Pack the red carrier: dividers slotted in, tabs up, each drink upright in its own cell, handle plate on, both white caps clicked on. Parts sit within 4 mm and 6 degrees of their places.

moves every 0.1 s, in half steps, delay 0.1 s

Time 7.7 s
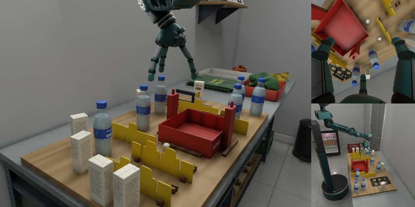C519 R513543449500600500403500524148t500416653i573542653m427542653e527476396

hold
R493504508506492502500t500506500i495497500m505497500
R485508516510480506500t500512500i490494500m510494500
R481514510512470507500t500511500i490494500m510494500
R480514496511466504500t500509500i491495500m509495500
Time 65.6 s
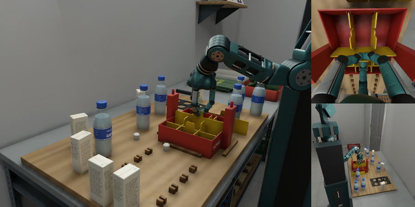C519 R542580452501600499541499409000t500495651i505503651m491505651e613538436

R502526501499500502500
R500516500
R500506500
hold
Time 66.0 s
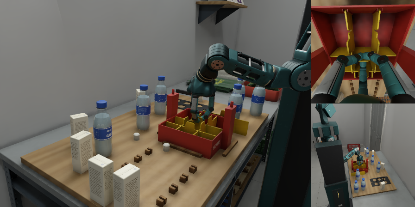C519 R542584452500600499541499409000t500495651i505503651m491505651e614538436

hold
R500502500t500516490i480488485m521488486
Rt500501500i499500500m501500500
Rt500499500i501500500m499500500
Rt500499500i501501500m499500500
Rt500498499i501501499m499500499
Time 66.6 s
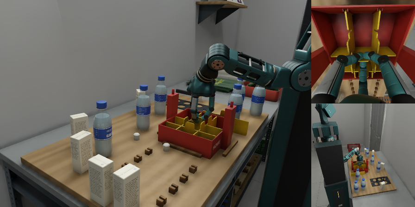C519 R542584452500600499541499409003t500492652i508504652m489507652e614538436

Rt500498499i501501499m499501499
Rt500491500i507504500m494504500
Rt500489501i508505501m492504500
Rt500492501i510506502m495503501
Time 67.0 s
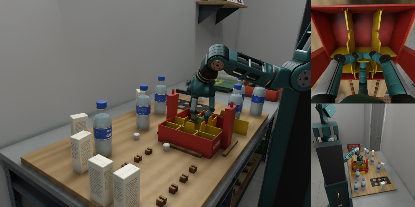C519 R542584452500600499541499409013t500485652i510506651m484509652e614538436

Ri510506502m499500501
R504490500t500496501i510506502m502499500
R504470500i510506503
R516456508502500505500i510506503
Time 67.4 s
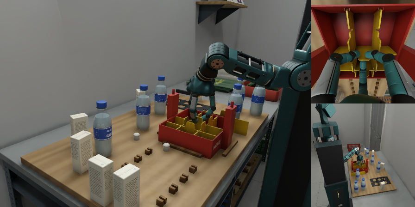C519 R542582452500600499541499409022t500481652i517510652m483510652e614538436

R536454523507498516500t500501500i502501501
R555466534513496522500i497498499
R566482541516498525500i495497499
R571492543518498526500
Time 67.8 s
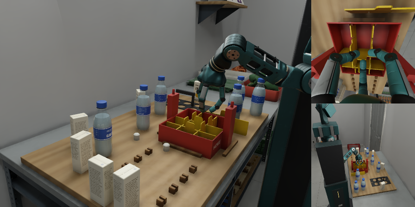C519 R552574459486599507542513410022t500482652i518511652m484509652e630542437

R571494543520500527500
R569494544520502527500
R567494543522502526500
R559500536519502522500
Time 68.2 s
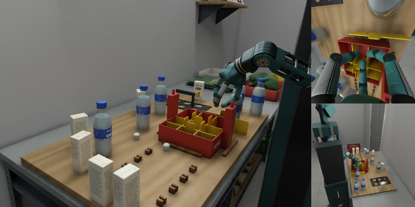C519 R567573469466592521537534413020t500482652i516509652m484509652e657540435

R546510526515502517500
R528512517509502510500
R510508506505500504500
hold
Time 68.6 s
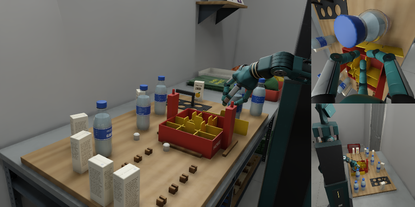C519 R573574473459587528533543416020t500482652i516509652m484509652e668537432

R500502500
hold
hold
hold
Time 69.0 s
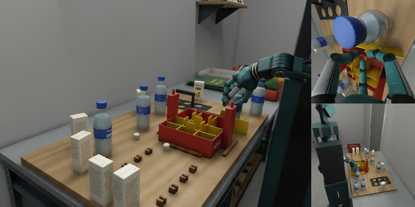C519 R573574473459587528533543416020t500482652i516509652m484509652e668537432

R499526502t500496500i503502500m497502500
R499550502
R499550502
R499538502
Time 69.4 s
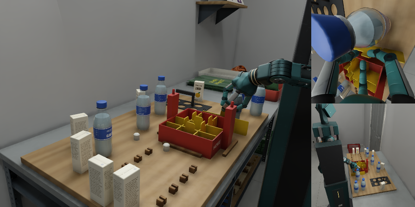C519 R573581473459587528533543416026t500478652i518511652m481511652e668537432

R500520500
hold
hold
R500500500
Rt500502500i498499500m502499500
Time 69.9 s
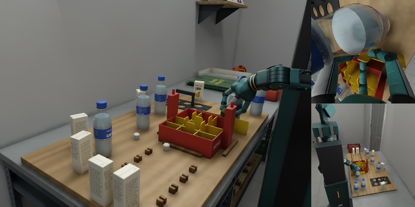C519 R573585473459587528533543416027t500478652i519511652m481511652e668537432

Rt500504500i496498500m504498500
Rt500504500
Rt500504500i496498500m504498500
Rt500504500i496498500m504498500
Rt500504500i496498500m504498500
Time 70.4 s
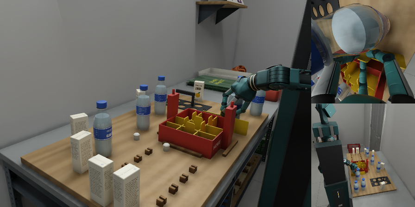C519 R573585473459587528533543416017t500483652i515508652m485508652e668537432

Rt500504500i496498500m504498500
Rt500504500i496498500m504498500
Rt500504500i496498500m504498500
Rt500504500i496498500m504498500
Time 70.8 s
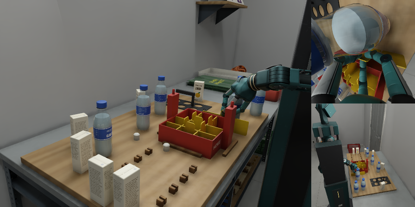C519 R573585473459587528533543416007t500488652i510506653m489506653e668537432

Rt500505500i496497500m501500500
Rt500505500i499500500
Rt500506499m500500499
R500502500t500506496i491495494m511494494
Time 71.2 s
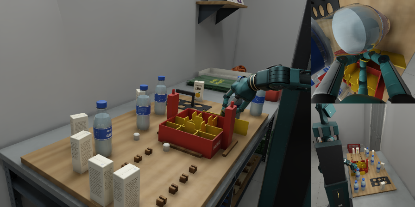C519 R573585473459587528533543416004t500492653i509505653m488507653e668537432

Rt500517488i476486482m526485482
Rt500527479i465480467m537479467
R500496500t500529477i464479464m538478463
R500482500t500528478
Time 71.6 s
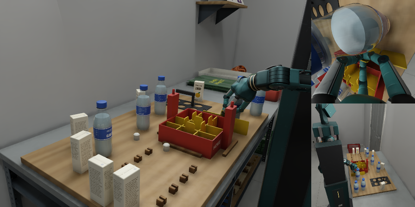C519 R573585473459587528533543416000t500494651i506503651m491505652e668537432

R498466499i465480465m537478464
R493444497
R481426493
R463424485
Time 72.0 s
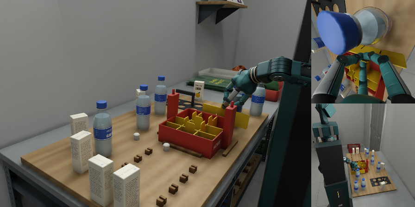C519 R572573472459587528533543416000t500495651i506503651m491505652e666538433

R444434478497500501500
R429456472497500503500
R423478472497502503500
R442502477497502501500
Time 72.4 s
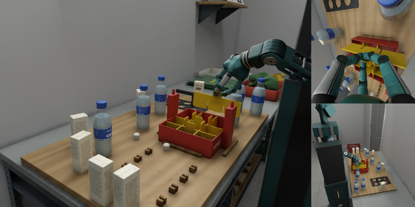C519 R557563467458586527532542415000t500495651i505503651m491505652e650541436

R467518485
R487516495
R496506499
hold
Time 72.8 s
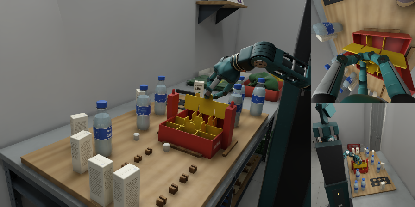C519 R553566465458587527531542415000t500495651i505503651m491505652e646542436

hold
R500504500501498503500
R501510498502496505500
R503516499
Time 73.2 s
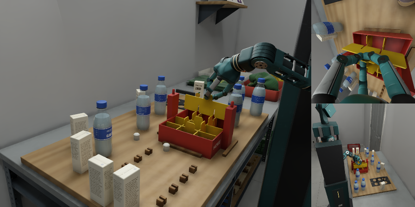C519 R553567465456586527532543415000t500495651i505503651m491505652e648542437

R503520499
R502514501
R501508498
R501506498
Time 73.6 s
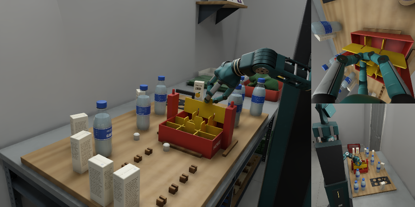C519 R553570465455585527532543416000t500495651i505503651m491505652e649542437

R503506497
R502510501499500497500
R497514503498500495500
R494516504497500492500
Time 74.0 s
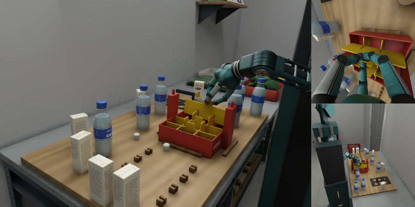C519 R553572465457586526533542415000t500495651i505503651m491505652e649542436

R494516504494500493500
R495510502
hold
hold
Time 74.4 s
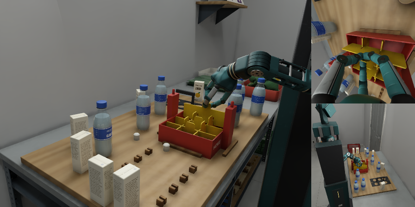C519 R552575465459588524534539414000t500495651i505503651m491505652e647542436

hold
R502510501501500498500
R502522501
R500528500
